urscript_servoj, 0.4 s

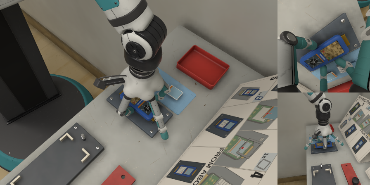R joints -27 42 100 0 38 -75, 545 252 31, 0 0 -100, -21 98 0, 56, tips 0 -36 137, 113 -37 129, 21 29 138, -21 29 138, -113 -37 129. Torso joints 758. Camera 821 29 658, -41 32 -85, 59 81 2
servoj([-0.4794, 0.7388, 1.7431, -0.0026, 0.6624, -1.3037])
rq_move(164)
set_thumb([0.000, -0.036, 0.137])
set_index([0.113, -0.037, 0.129])
set_middle([0.021, 0.029, 0.138])
set_ring([-0.021, 0.029, 0.138])
set_little([-0.113, -0.037, 0.129])
set_torso([0.758])

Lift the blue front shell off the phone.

servoj([-0.4811, 0.7495, 1.7409, -0.0041, 0.6535, -1.3030])
rq_move(184)
set_thumb([0.000, -0.029, 0.133])
set_index([0.112, -0.036, 0.129])
set_middle([0.017, 0.024, 0.133])
set_ring([-0.017, 0.024, 0.133])
